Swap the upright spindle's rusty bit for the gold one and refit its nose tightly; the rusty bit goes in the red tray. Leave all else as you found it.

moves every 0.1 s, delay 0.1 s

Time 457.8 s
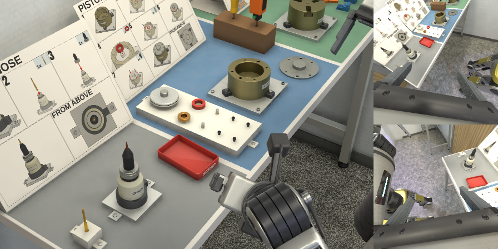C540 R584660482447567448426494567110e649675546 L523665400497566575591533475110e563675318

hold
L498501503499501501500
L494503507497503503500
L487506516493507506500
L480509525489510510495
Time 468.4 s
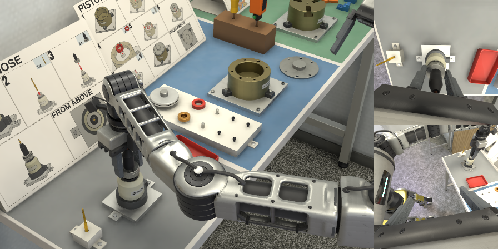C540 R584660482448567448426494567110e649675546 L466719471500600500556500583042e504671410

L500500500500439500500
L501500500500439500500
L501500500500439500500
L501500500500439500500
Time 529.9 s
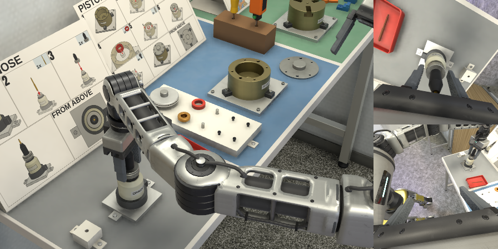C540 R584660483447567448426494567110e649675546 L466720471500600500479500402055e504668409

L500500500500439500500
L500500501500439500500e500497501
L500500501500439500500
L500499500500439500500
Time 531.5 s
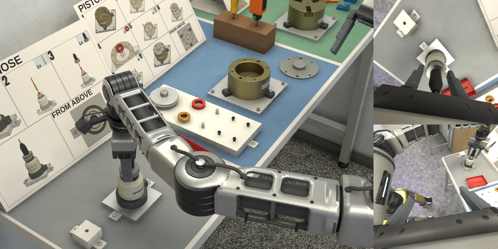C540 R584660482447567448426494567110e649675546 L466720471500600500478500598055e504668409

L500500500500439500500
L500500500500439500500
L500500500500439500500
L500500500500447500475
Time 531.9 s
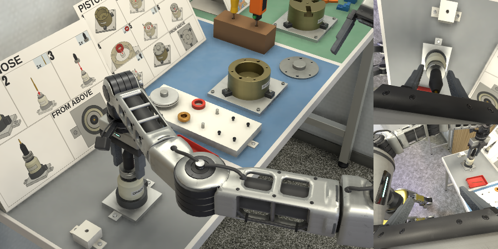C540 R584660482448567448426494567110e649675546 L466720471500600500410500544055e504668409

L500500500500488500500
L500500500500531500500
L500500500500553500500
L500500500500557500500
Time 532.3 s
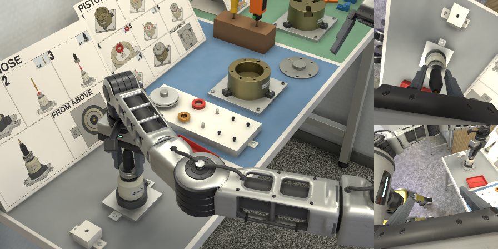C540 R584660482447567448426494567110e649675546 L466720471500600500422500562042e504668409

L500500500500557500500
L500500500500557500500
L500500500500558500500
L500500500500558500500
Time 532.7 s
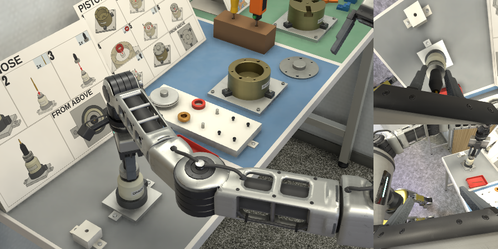C540 R584660482447567448426494567110e649675546 L466720471500600500484500599042e504668409

L500500500500557500500
L500500500500557500500
L500500500500557500500
L500500500500557500500
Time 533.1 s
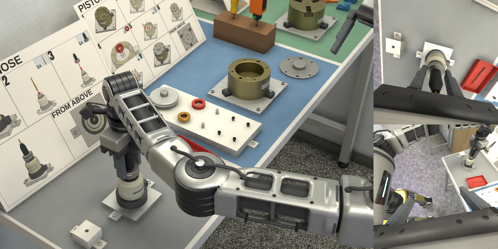C540 R584660482447567448426494567110e649675546 L466720471500600500563500578042e504668409

L500500500500557500500
L500500500500558500500
L500500500500558500500
L500500500500557500500
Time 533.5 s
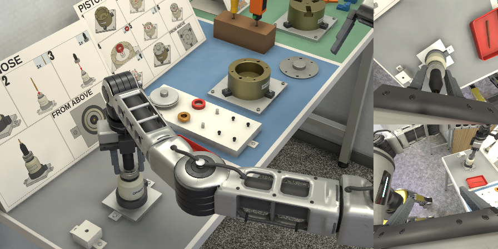C540 R584660482447567448426494567110e649675546 L466720471500600500600500494042e504668410

L500500500500557500500
L500500500500557500500
L500500500500557500500
L500500500500554500500
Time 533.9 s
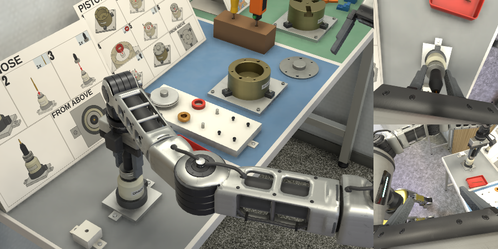C540 R584660482447567448426494567110e649675546 L466720471500600500571500429042e504668410

L500500500500534500500
L500500500500513500500
hold
hold
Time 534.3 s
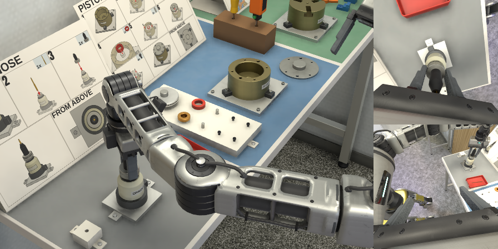C540 R584660482447567448426494567110e649675546 L466720471500600500537500407042e504668410

L500500500500512500500
L500500500500523500500
L500500500500528500500
L500500500500529500500
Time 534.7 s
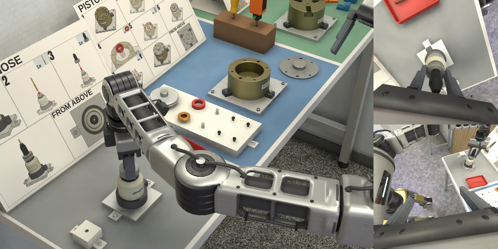C540 R584660482447567448426494567110e649675546 L466720471500600500512500401042e504668410

L500500500500530500500
L500500500500528500500
L501500500500518500500
L501500500501509500500
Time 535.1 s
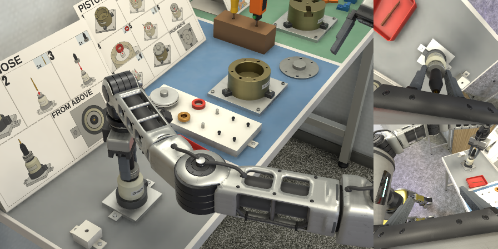C540 R584660483447567448426494567110e649675546 L466720471500600500478500402043e504668409

hold
hold
L500500500500502500523
hold
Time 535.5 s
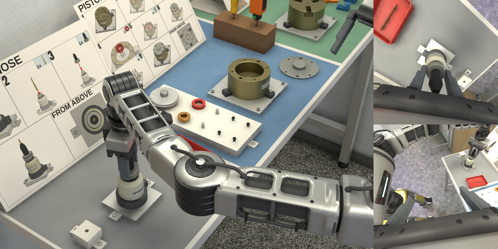C540 R584660482447567448426494567110e649675546 L466720471500600500476500403060e504668409

hold
hold
L500499500
L500493500
L500485500
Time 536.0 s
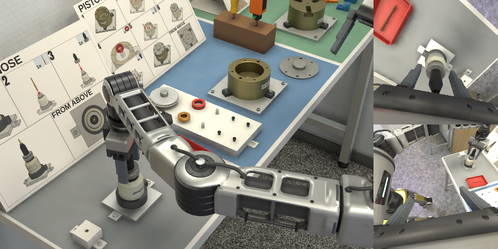C540 R584660482447567448426494567110e649675546 L466720471500600500475500403066e504668409

L500471500
L501459500
L502451499501498501500
L504451497503494502503
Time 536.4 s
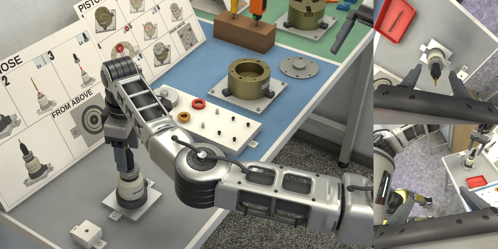C540 R584660482447567448426494567110e649675546 L467706471500600500475500403066e504660410

L509458494509487504500e496483471
L515467491514480506504e494490454
L520477486517474508500
L522483485520471509503
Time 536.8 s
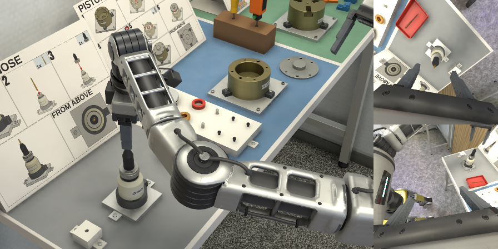C540 R584660482448567448426494567110e649675546 L471689468490599514497514401073e502655393

L523484484521470509500
L523484484522469509503
L522484484521470509500
L520485484519472509500
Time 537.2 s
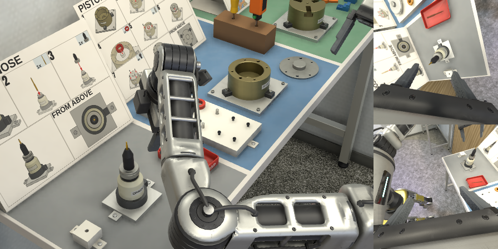C540 R584660482448567448426494567110e649675546 L481682461466588534534545418079e504658372

L515489488515479506500
L510493492510486504500
L505497496
L502499499501498500500
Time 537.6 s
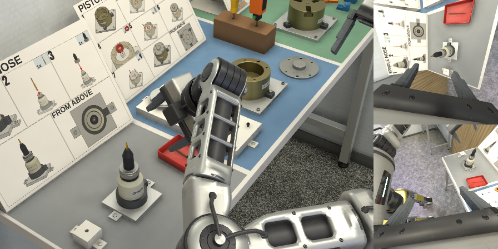C540 R584660482448567448426494567110e649675546 L487678456448577538549563440079e506658367

L500500500
hold
hold
hold
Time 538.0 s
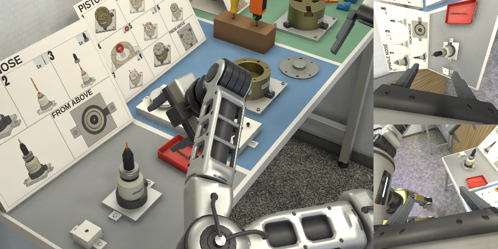C540 R584660482448567448426494567110e649675546 L487678456448577538549563440079e506658367

hold
hold
hold
hold
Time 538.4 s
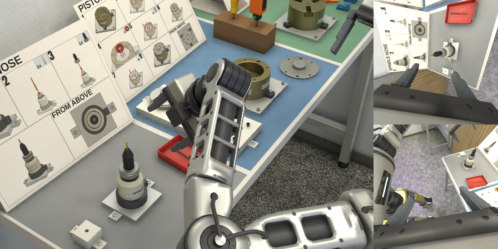C540 R584660482447567448426494567110e649675546 L487678456448577538549563440079e506658367

hold
hold
hold
hold
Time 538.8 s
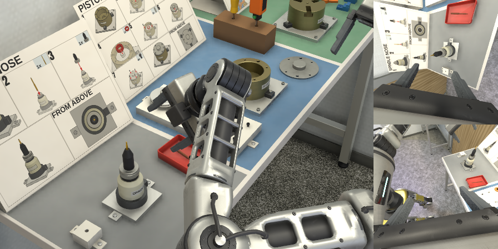C540 R584660482447567448426494567110e649675546 L487678456448577538549563440079e506658367

done
